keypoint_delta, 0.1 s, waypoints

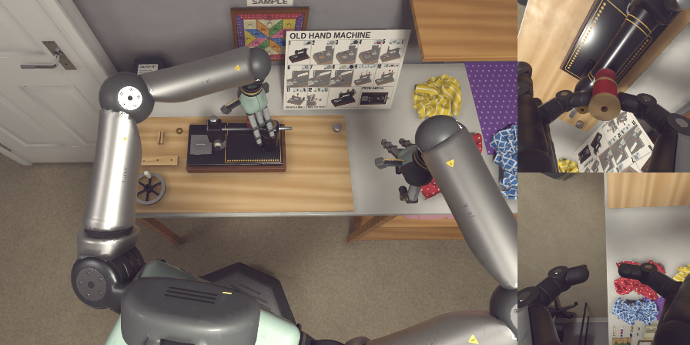R 343 820 274, 0 100 0, -5 0 100, 30, tips 0 -25 129, 23 102 129, 0 23 131, -23 103 129. L -29 938 521, -2 100 -4, -51 3 86, 22, tips 0 22 129, 23 -85 143, 0 -18 130, -23 -84 143. Base. Camera 1199, -1 94 34, 100 1 0

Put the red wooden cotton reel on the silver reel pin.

R500500500500500496500500505t500500500i500501500r500500500 L501506498506498489491500515t500494498i500500500m500510496r500495496 B500500499
